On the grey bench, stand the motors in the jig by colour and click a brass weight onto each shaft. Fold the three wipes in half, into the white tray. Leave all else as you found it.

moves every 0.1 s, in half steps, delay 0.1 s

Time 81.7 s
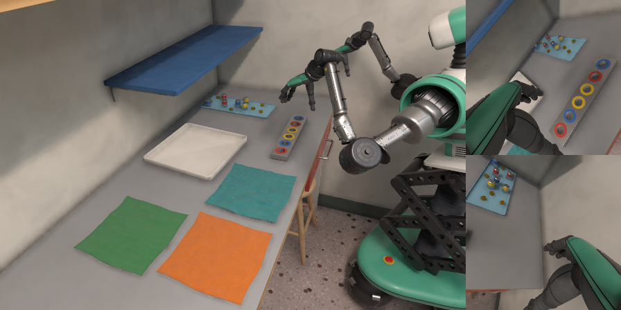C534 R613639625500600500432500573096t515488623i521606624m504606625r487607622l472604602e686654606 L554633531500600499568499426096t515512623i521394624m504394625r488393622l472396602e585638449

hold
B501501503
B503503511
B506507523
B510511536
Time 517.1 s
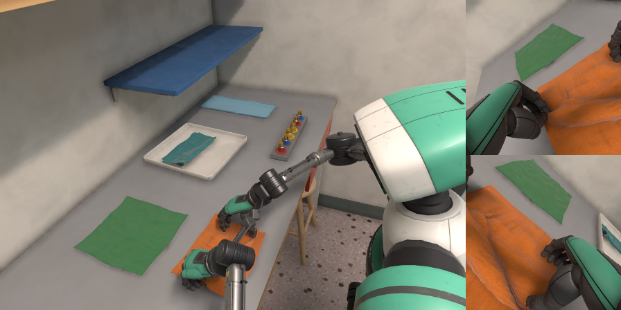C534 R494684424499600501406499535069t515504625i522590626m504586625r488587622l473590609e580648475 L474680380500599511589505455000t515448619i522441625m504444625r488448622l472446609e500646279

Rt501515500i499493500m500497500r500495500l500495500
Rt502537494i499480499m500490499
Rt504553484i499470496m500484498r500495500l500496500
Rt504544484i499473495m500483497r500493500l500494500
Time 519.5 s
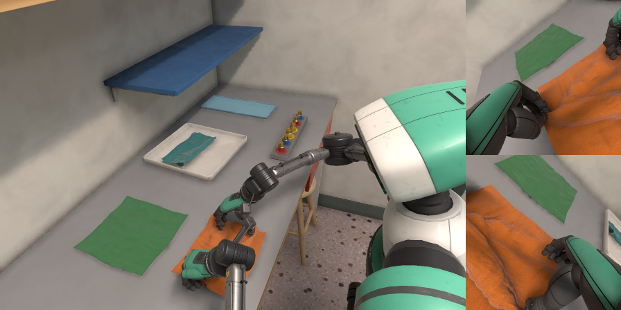C534 R492683425508600497407508535079t515500624i521595625m504594625r487595622l472596607e577647473 L474680380500599511589505455000t515448619i522441625m504444625r488448622l472446609e500646279

R486506507t500498500i500502500m500516500r500502500l500501499
R486508507
R486508507t500498500i500501500m500516500r500502500l500502499
R486508507
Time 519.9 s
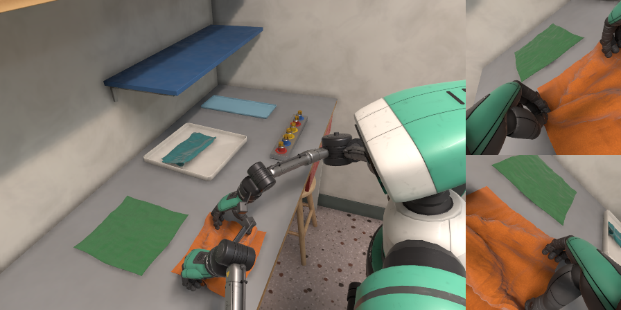C534 R490683426507600497407508535084t515497624i521597625m504596625r487597622l472597606e576647473 L474680380500599511589505455000t515448619i522441625m504444625r488448622l472446609e500646279

R487508509500500498500t500498500i500501500m501517499r500502500l500502500
R487508509t500499500
R486508507t500499500i500502500m501517498r500502500l500501500
R486508507498500498500t500499500i500501500m500517498
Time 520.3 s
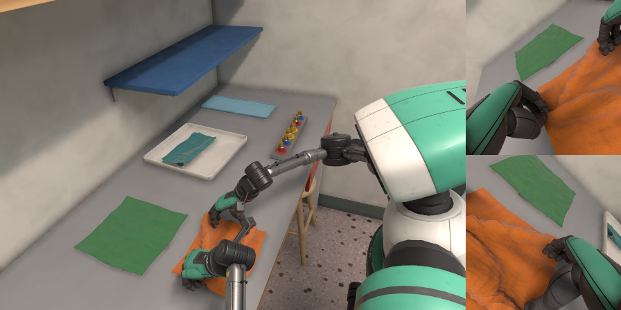C534 R488683427507600497407508535088t515496624i521598625m504599626r487599622l472598606e575647472 L474680380500599511589505455000t515448619i522441625m504444625r488448622l472446609e500646279

R486508507t500498500i500502500m500517498l500502499
R487508509i500501500
R488508507i500501500m500515498r500502500l500502499
R489508509t500499500
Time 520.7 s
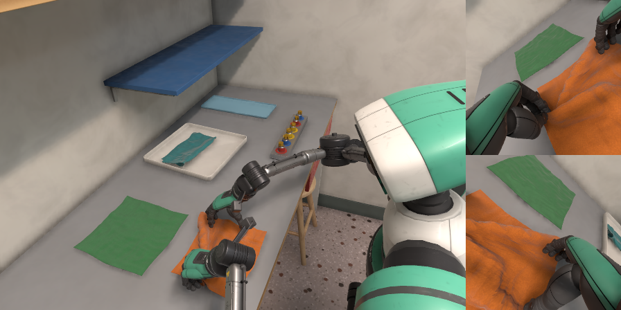C534 R486683427507600497407507535093t515494624i521600625m505603625r487600622l472600605e574647472 L474680380500599511589505455000t515448619i522441625m504444625r488448622l472446609e500646279

R487508509498500498500t500499500i500502500m499514497
R487508509i500501500
R486508507t500498500i500502500m499513498r500502500l500501499
R487508509500500498500
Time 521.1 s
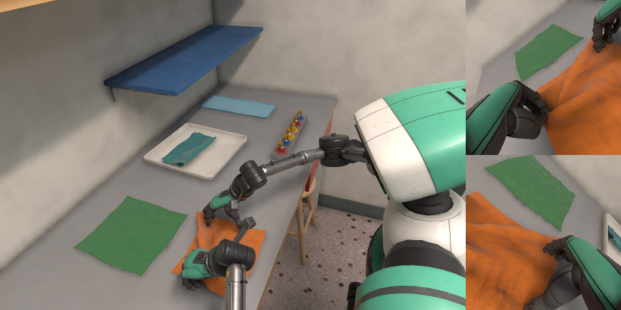C534 R484683428506600497407507535096t515492624i521602625m505606625r487602622l472601604e573647472 L474680381500599511589505455000t515448619i522441625m504444625r488448622l472446609e500646279

R487508509r500502500l500502499 L498500500
R487508509l501500500
R488506507498502498500m498509498l501500500
R492502505500502500500i500501500m499508499
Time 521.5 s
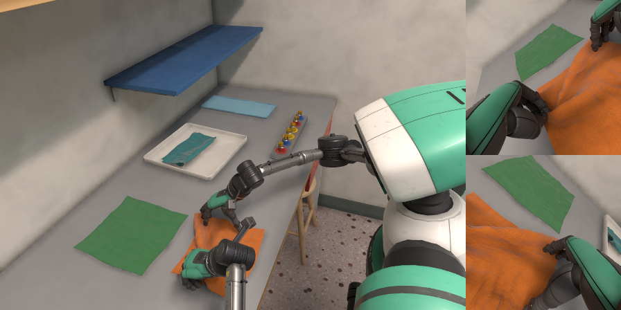C534 R482683429506600497407507535096t515491624i521602625m504608625r487603622l472602604e572647471 L474680381500599511589505455000t515448619i522441625m504444625r488448622l472446609e500646279

R496496504500500502500m499506499l500501500
R500488502m499502500
R500484500m500495501
R500488498m501491501
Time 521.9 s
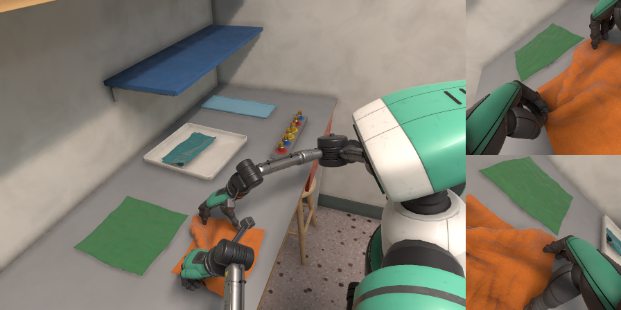C534 R481681430505600498406506535096t515491624i521602625m503613624r487603622l473601604e572647472 L473680381500599511589505455000t515448619i522441625m504444625r488448622l472446609e500646279

Rm501491501
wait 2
Rm500499500
hold
R502498500t500502500i500499500m500497500r500499499l499499500
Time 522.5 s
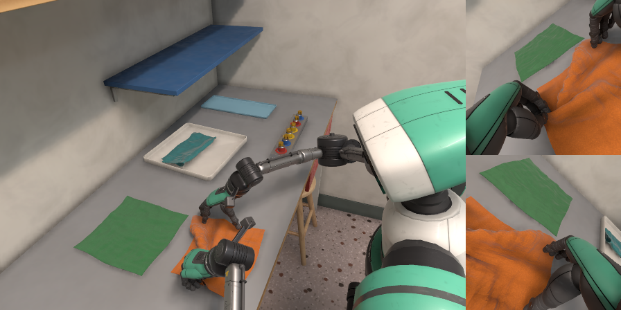C534 R481681429505600498406506535096t515491624i521602625m504604625r487603622l473601604e572646471 L473680381500599511589505455000t515448619i522441625m504444625r488448622l472446609e500646279

R506498498t500506501m500498500r500498499
R510496497502500502500t501519503i499493502m500495501r500495500l500498501
R510498495502500504500t500502500i500501499m500496500
R510502495502500506500t500501499m500495500r500495500l500499500
